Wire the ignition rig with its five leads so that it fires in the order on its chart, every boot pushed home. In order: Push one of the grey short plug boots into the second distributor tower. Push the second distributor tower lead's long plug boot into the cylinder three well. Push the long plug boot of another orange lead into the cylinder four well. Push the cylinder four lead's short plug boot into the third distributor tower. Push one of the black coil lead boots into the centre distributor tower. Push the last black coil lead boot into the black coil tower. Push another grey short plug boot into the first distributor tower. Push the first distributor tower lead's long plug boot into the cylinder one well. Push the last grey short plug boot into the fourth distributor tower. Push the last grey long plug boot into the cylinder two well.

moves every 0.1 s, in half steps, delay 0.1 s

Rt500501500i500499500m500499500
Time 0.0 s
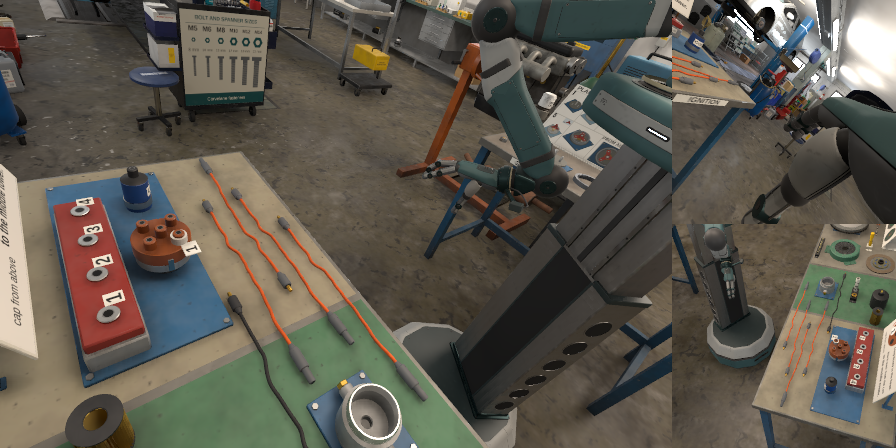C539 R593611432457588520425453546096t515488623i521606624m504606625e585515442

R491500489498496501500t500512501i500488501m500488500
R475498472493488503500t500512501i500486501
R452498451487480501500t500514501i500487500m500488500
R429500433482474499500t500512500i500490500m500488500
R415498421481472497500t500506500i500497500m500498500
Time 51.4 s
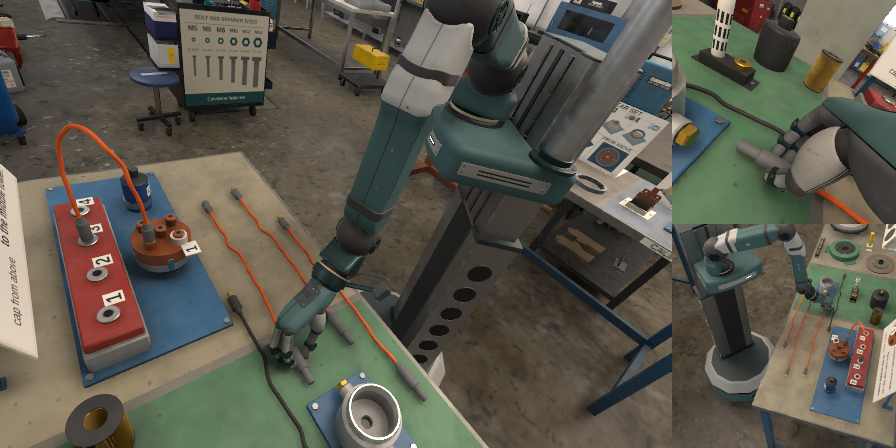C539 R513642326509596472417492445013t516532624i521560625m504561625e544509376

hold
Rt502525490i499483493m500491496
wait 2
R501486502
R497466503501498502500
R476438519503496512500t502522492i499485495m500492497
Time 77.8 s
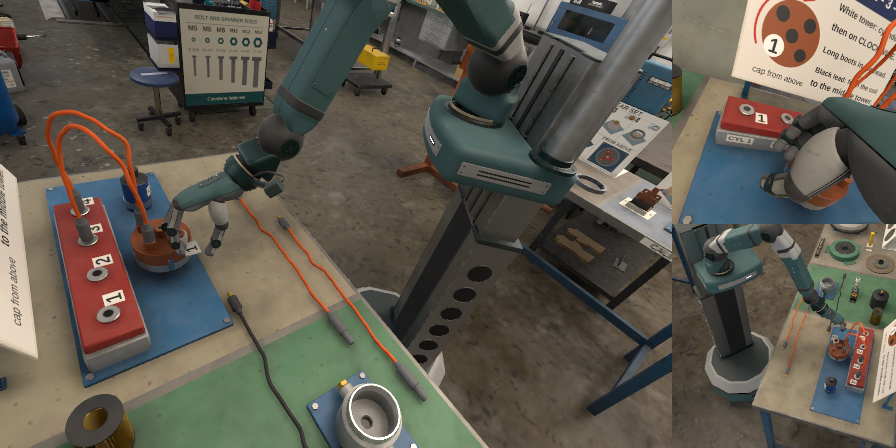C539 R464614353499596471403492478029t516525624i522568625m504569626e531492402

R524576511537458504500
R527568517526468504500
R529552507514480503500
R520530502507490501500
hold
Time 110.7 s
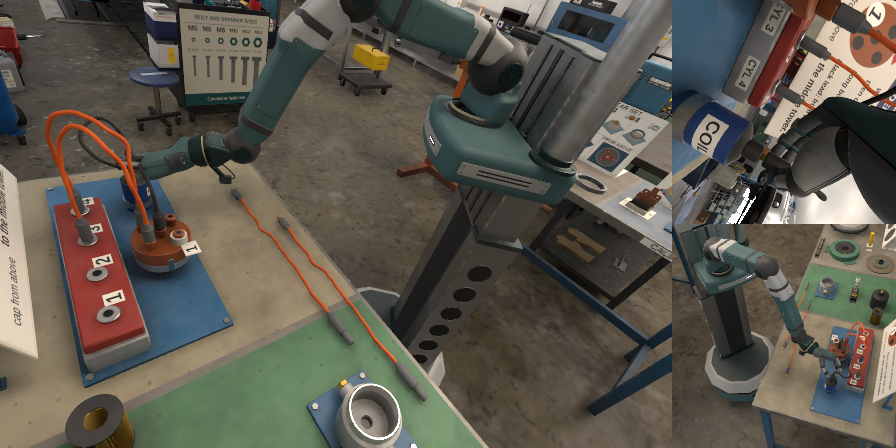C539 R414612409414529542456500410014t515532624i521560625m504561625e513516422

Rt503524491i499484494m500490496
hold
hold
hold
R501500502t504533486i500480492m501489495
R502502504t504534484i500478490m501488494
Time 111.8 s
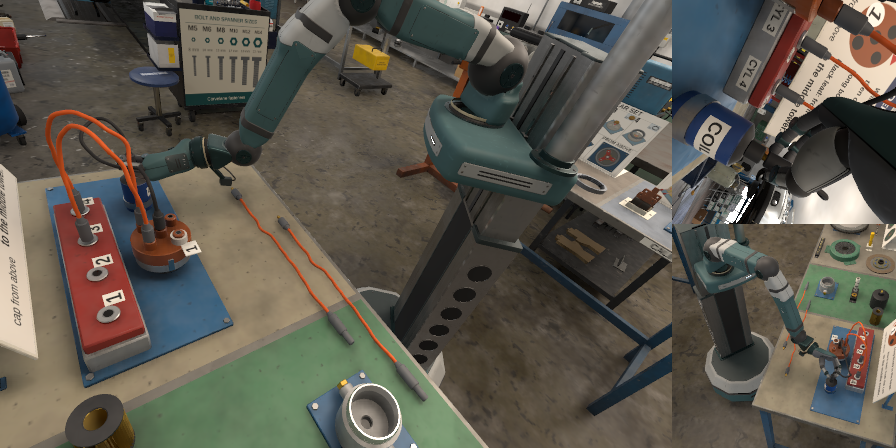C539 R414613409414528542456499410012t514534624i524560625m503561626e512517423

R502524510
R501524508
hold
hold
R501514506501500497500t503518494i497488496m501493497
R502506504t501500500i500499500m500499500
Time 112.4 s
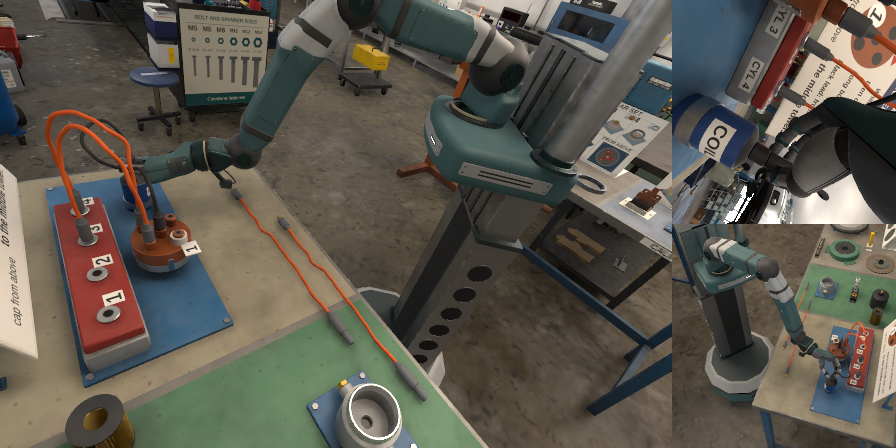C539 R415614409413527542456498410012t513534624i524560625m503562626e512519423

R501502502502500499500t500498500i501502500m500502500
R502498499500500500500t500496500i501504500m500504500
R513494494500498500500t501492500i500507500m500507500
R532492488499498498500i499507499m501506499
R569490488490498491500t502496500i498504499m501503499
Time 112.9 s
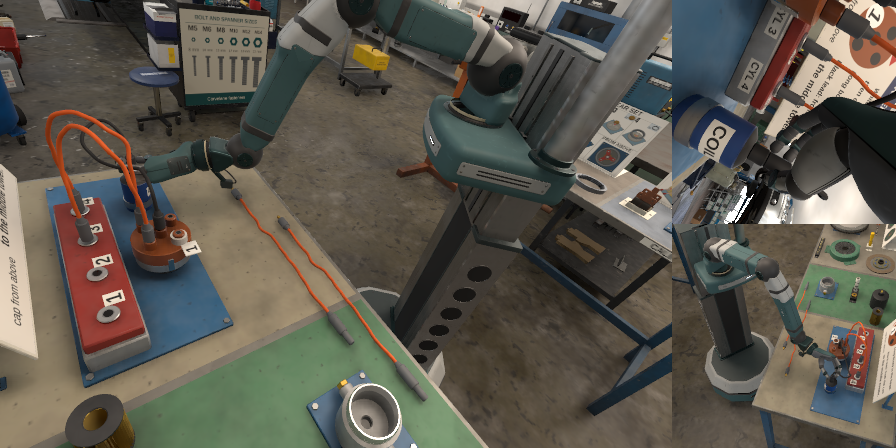C539 R416614409413528541456498410022t513529624i524565626m503567626e512518422

R598490494479502481500i498501500
R599496516469510468500m501499500
R582504538465520459500i499499500
R561514554464526457500
R549518562466532456500i499500500
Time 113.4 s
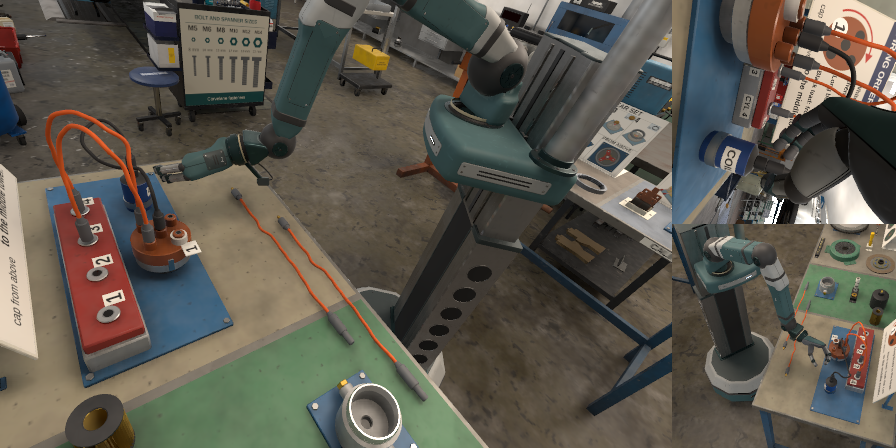C539 R437614410424552538450490414029t515525624i522569625m504569625e517502422

R543522564466534456500
R542526562467538460500
R543534560469538463500
R542540556473538468500
R538544547481528478500
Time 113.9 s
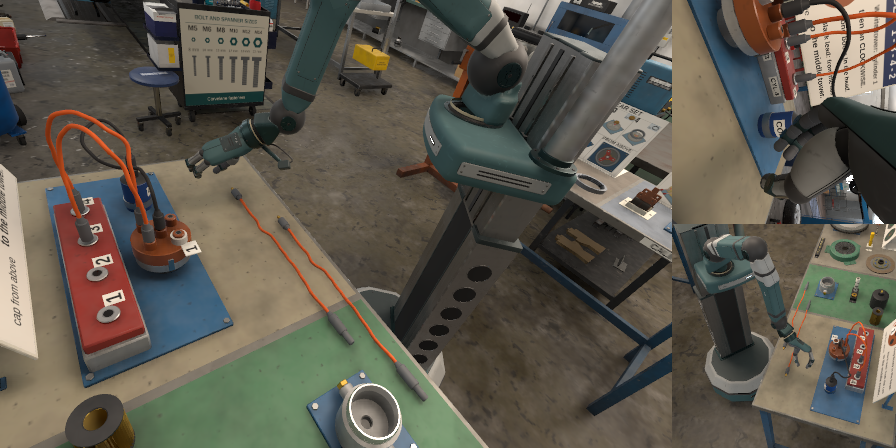C539 R450621425460585535423490437029t515525624i521569625m504569625e520494431

R530540533488518488500
R516526517495510493500
hold
R501502502500500500500
hold
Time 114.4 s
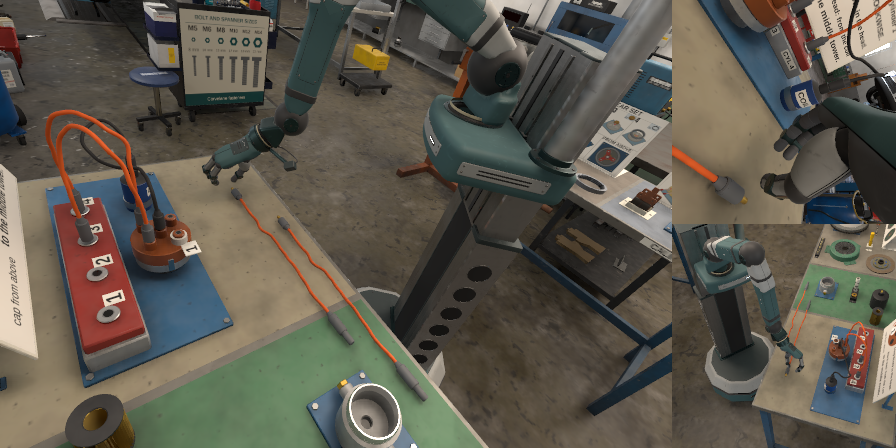C539 R457629431476592531413494451029t515525624i521569625m504569625e518497434

hold
R509508505
R522520510
R532534514500502500500
R535542515500502500500
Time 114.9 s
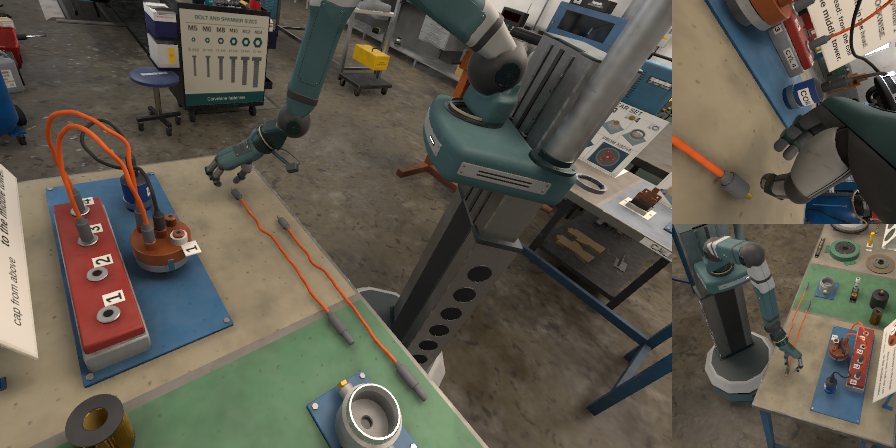C539 R459631432475592531413493451029t515525624i521569625m504569625e517498435

R526544510
R511536506
R503526501
R500520500
hold
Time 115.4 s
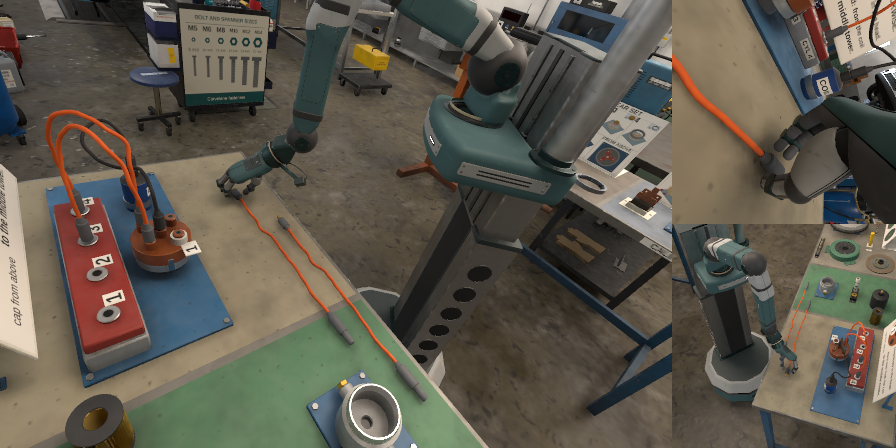C539 R464641435476592532413494452029t515525624i521569625m504569625e514506436

R500504500
Rt501500501
hold
Rt501505499i500496499m500498499
R500504500t502513497i500490498m500495499
R500504500500500500500t503521494i500486497m500492498
Ri500489497
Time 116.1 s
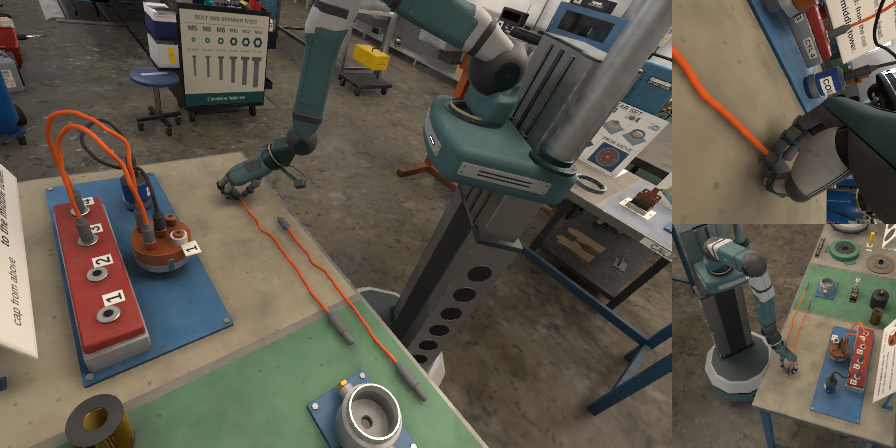C539 R464642435476592532413494452020t515530623i521565624m504567624e514507436

Rt501515495i499489497m500494498
Rm500494498
Ri499488496
Rt502516494i500488496m500494498
hold
hold
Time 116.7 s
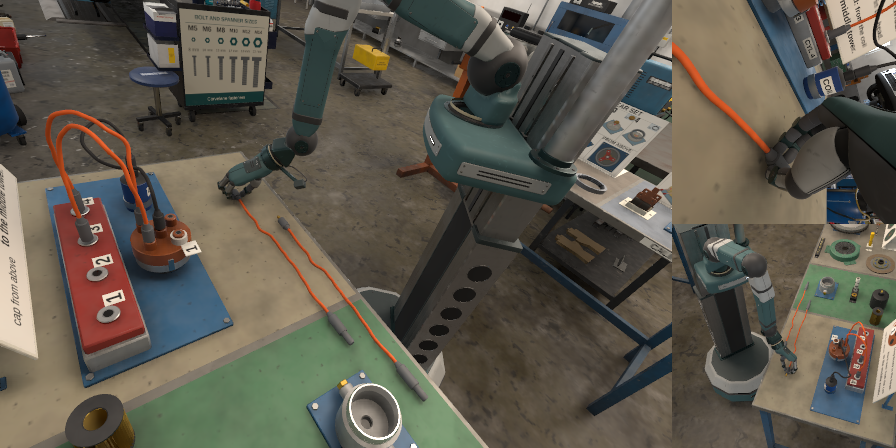C539 R464642434476592532413493452013t515535623i521562624m504563624e513507436

R500500500
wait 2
Rt501509498i500492498m501496500
hold
Rt501511497i500491498m500495499
Rt501514496i499490497m500495498
Rt501516494i499489496m500494497
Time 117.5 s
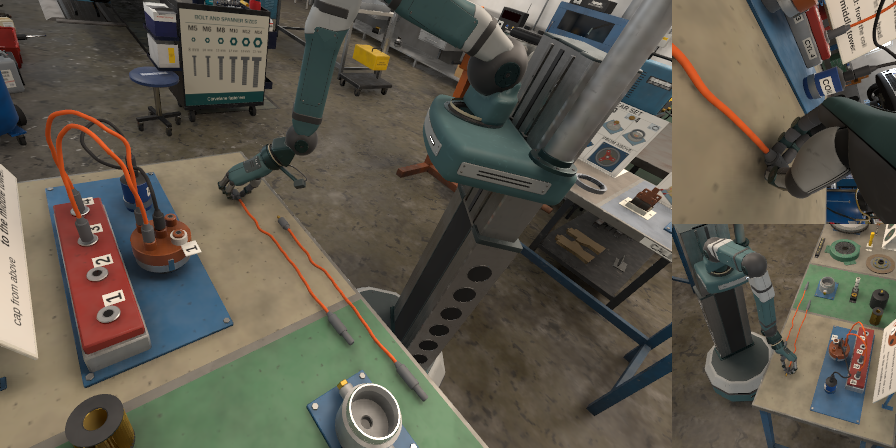C539 R464642434476592532413494451014t515534623i521562625m504563625e514507436

R500498500t501517494i499488496
R500486500t501518493i500486495m500493497
R499466498498502501500t501515495i500488496m500494498
R496434486489510505500t501512496i500491497m500495499
R492410473475518509500
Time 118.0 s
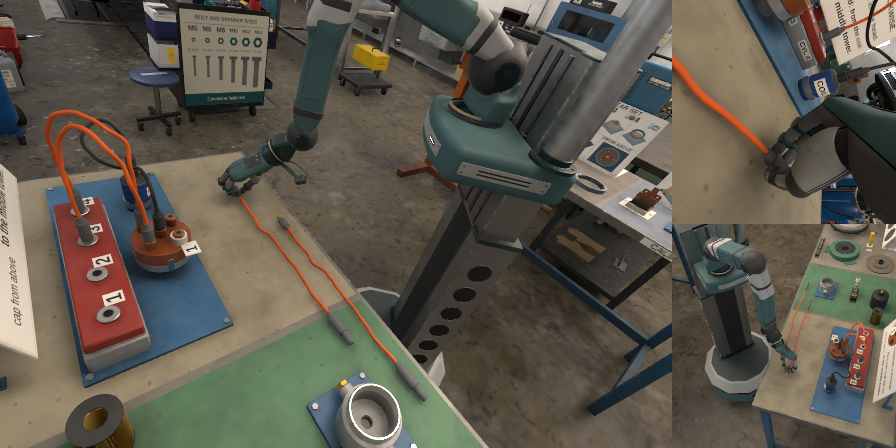C539 R464637434476592531412493452013t515534623i521562625m504563625e515504436

R491416460464524512500i499491497
R490440452456528510500t501515496i499489497m500494498
R490460448452528510500t501517494i499488496
R489468446451528508500t502519493i499487495m501493497
R493476444450526506500
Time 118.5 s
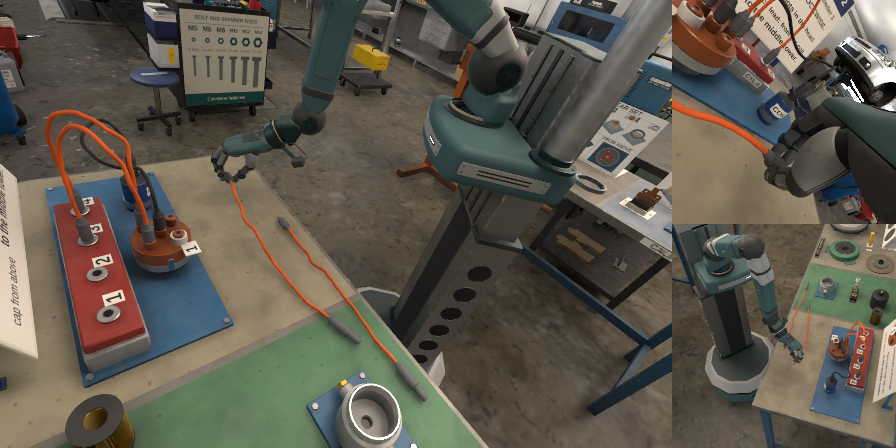C539 R461620422471596503406472480013t515534624i521561625m504562625e521491432

R492478442448524505500t502520493i499486495m501492497
R492480442448524505500
R491480439447522503500
R489480435447520503500
R488480433446518502500t502517494i500488496m500494498
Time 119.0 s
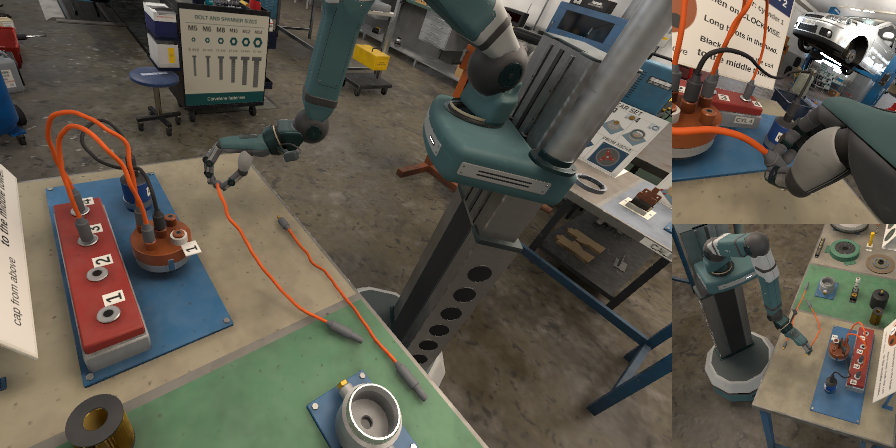C539 R459614405465588467406468515013t515533624i520561625m505562625e522492426

R487480429444516501500t501515495i500490497m500495498
R484478424444514501500t501514495i500491497
R484478418443512499500
R481478417445510498500
R481482421448508496500
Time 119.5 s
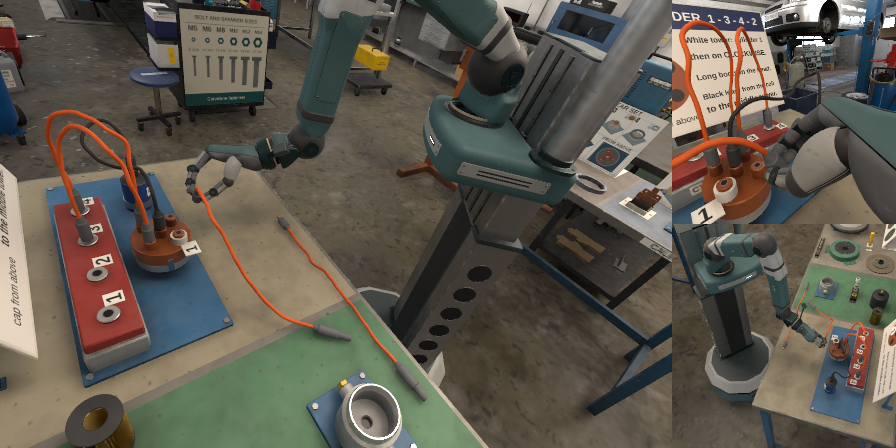C539 R455608385458563434410482540013t514533624i521561625m504562625e522496417

R482488429455506496500
R487498445463504496500
R492506462474502496500
R496506482486502497500t503515495
R499502494
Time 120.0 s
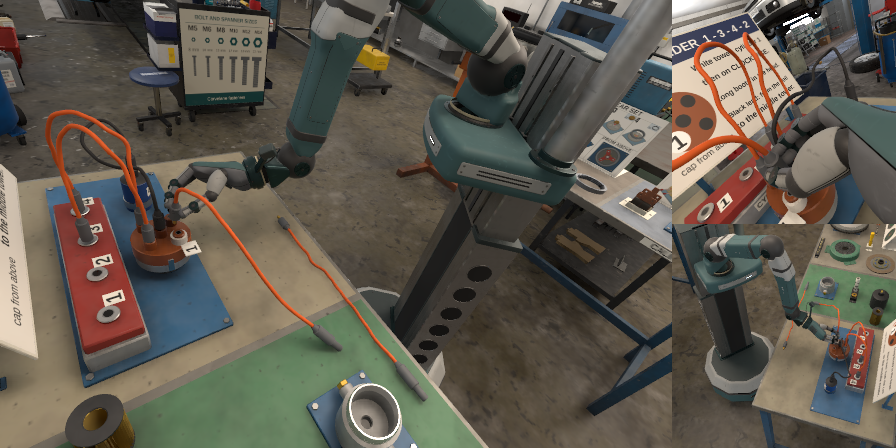C539 R451606370457540419411500546013t514533624i521561625m504562625e521503410

hold
hold
hold
hold
hold
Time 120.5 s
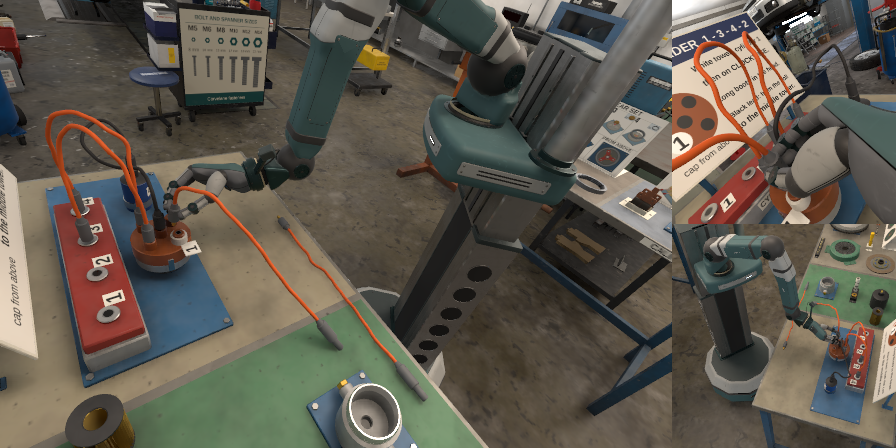C539 R451606370457539419411500546013t515533624i521561625m504562625e521503409

hold
hold
hold
hold
hold
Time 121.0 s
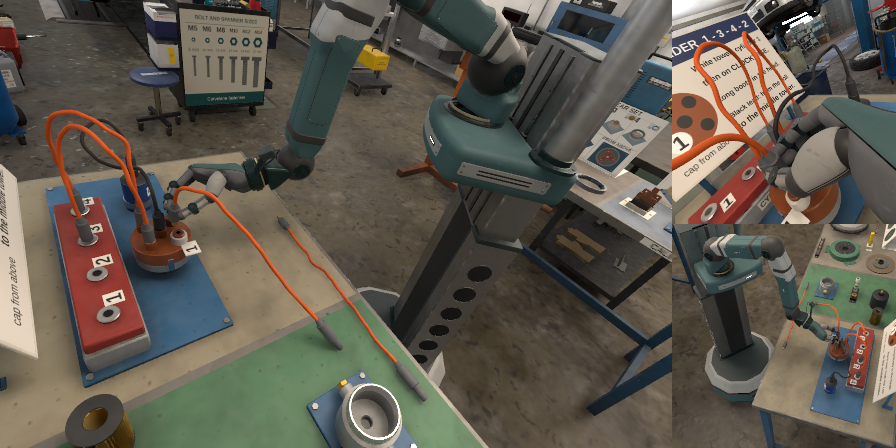C539 R451606370457539419411500546013t515533624i521561625m504562625e521503409

hold
hold
hold
hold
hold
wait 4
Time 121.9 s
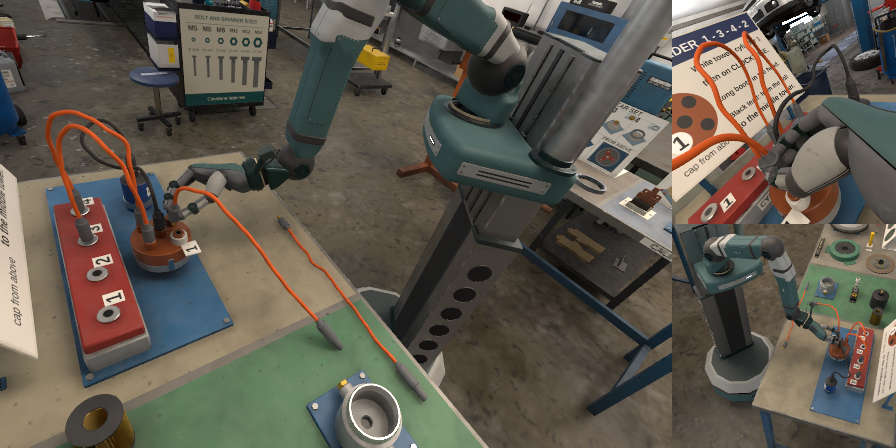C539 R451606370457539419411500546013t515533624i521561625m504562625e521503409

hold
hold
hold
hold
hold
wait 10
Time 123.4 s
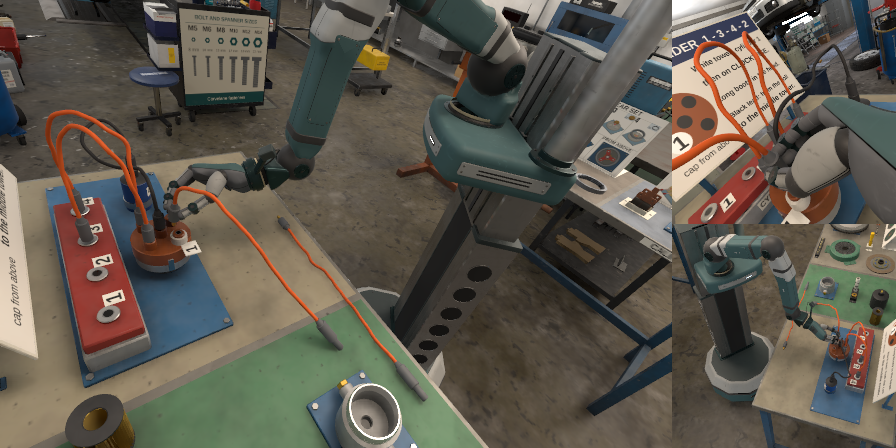C539 R451606370457539419411500546013t515533624i521561625m504562625e521503409

hold
hold
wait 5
Rt504515495
hold
hold
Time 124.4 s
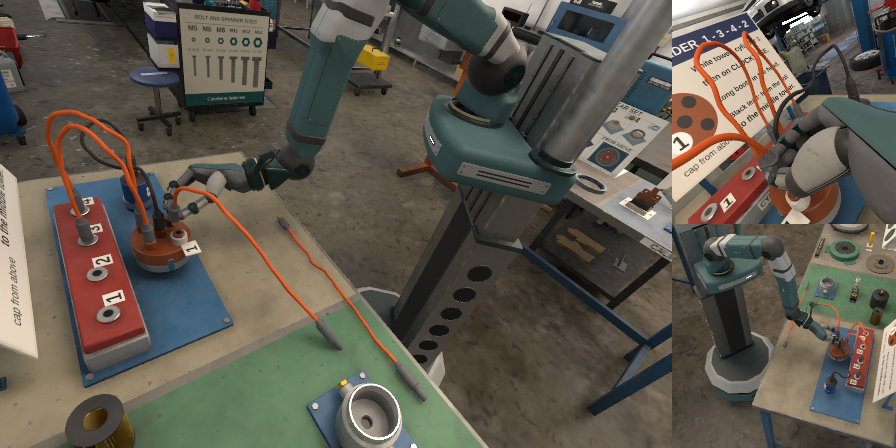C539 R451606370457539419411500546013t515533624i521561625m504562625e521503409

hold
hold
hold
Rt502515495i500490497m500496499
Ri500491497
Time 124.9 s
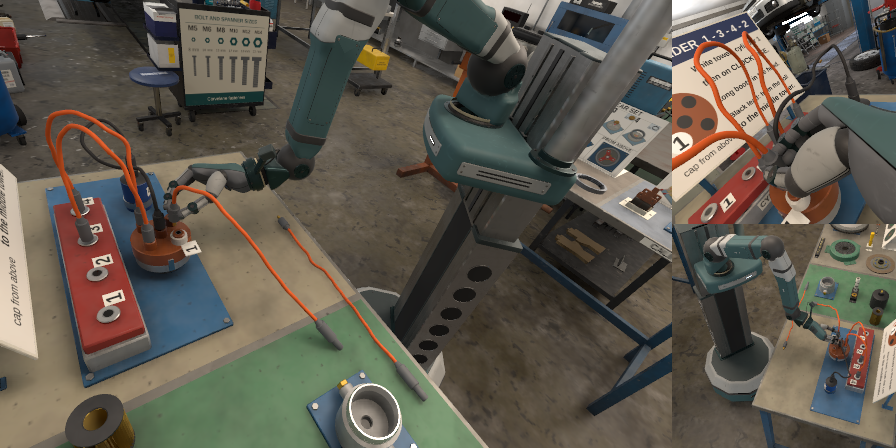C539 R451606370457539419411500546013t516533624i521561625m504562625e521503409

hold
hold
Rt502514496
hold
hold
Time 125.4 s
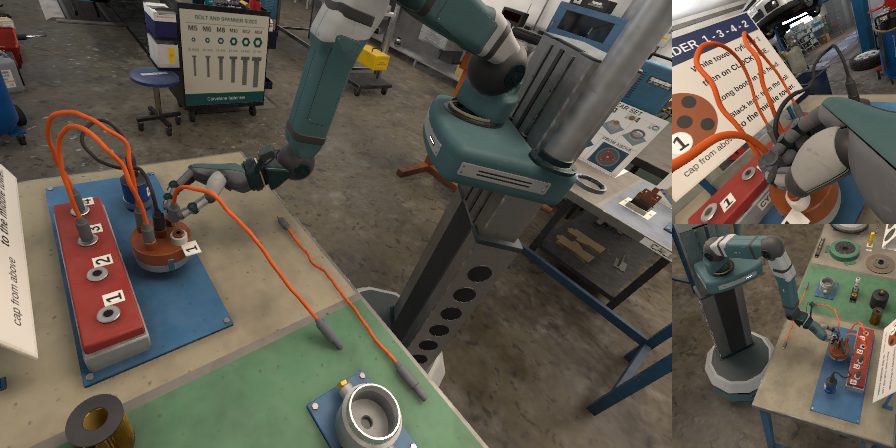C539 R451606370457539419411500546013t516533624i521561625m504562625e521503409

hold
hold
hold
hold
hold
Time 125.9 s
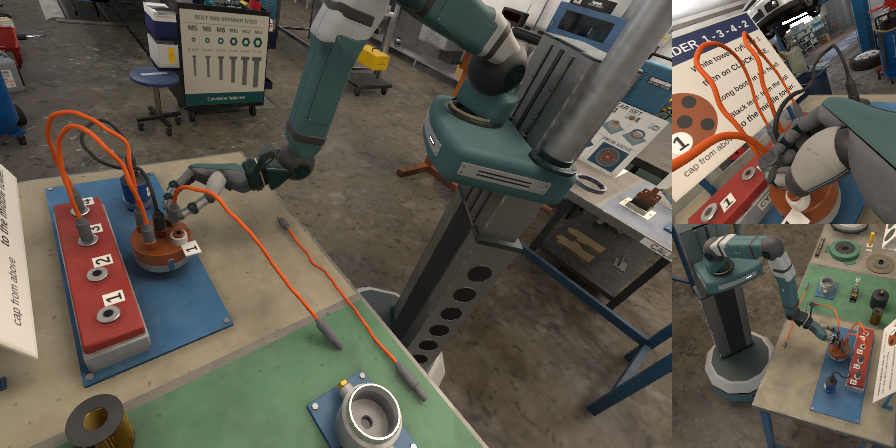C539 R451606370457539419411500546013t516533624i521561625m504562625e521503409

hold
hold
hold
hold
hold
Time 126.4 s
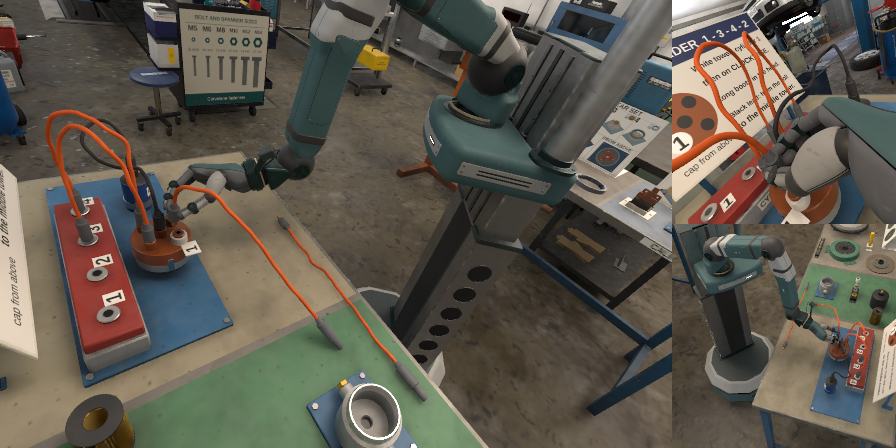C539 R451606370457539419411500546013t516533624i521561625m504562625e521503409

hold
hold
hold
hold
hold
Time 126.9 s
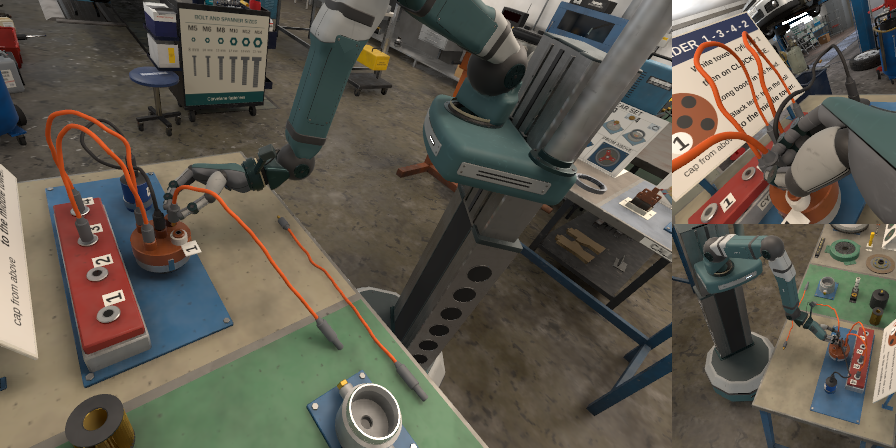C539 R451606370457539419411500546013t515533624i521561625m504562625e521503409

hold
hold
hold
Rt501515495
hold
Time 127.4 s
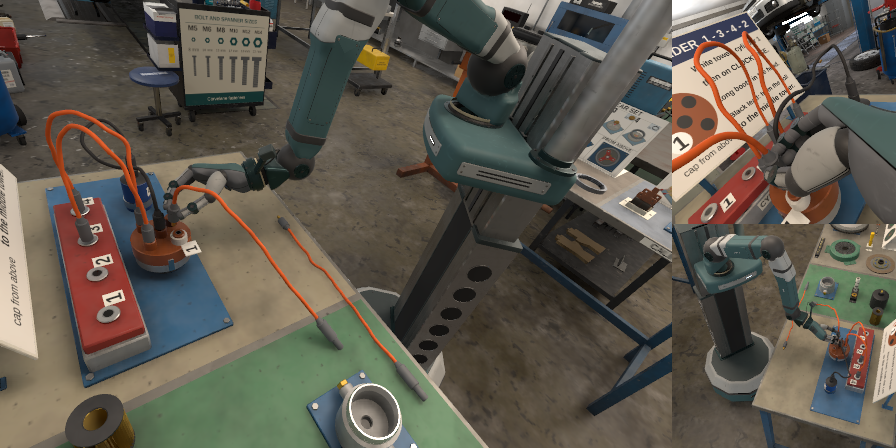C539 R451606370457539419411500546013t515533624i521561625m504562625e521503409

hold
hold
hold
hold
hold
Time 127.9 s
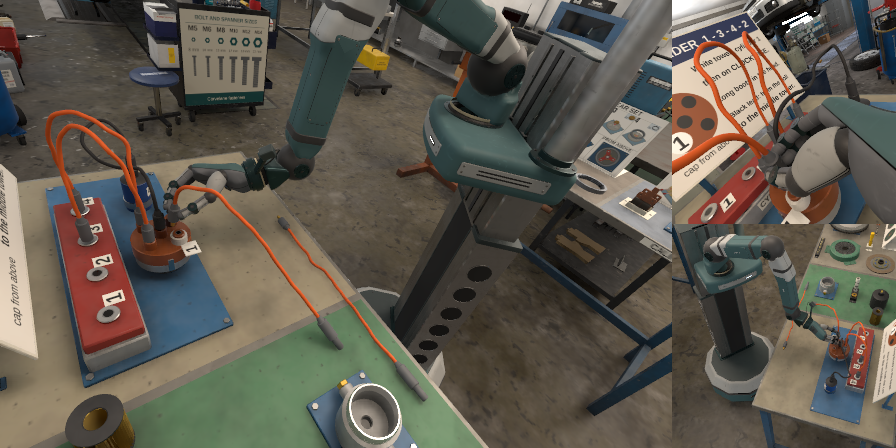C539 R451606370457539419411500546013t514533624i521561625m504562626e521503409

hold
hold
hold
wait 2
Rt504514495m500495498
hold
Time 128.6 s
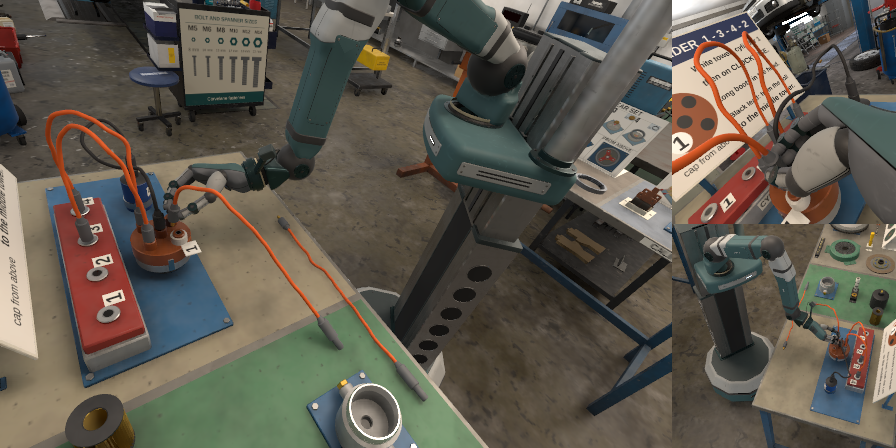C539 R451606370457539419411500546013t514533624i521561625m504562626e521503409

hold
hold
hold
hold
hold
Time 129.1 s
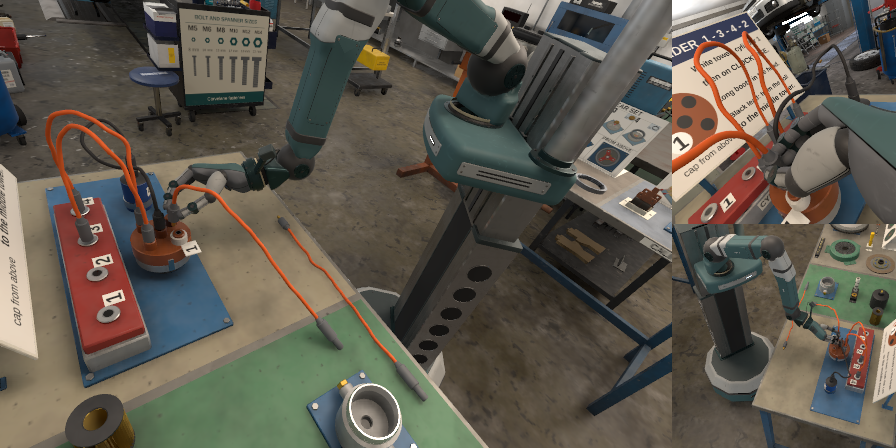C539 R451606370457539419411500546013t516533624i521561625m504562625e521503409

hold
hold
hold
hold
hold
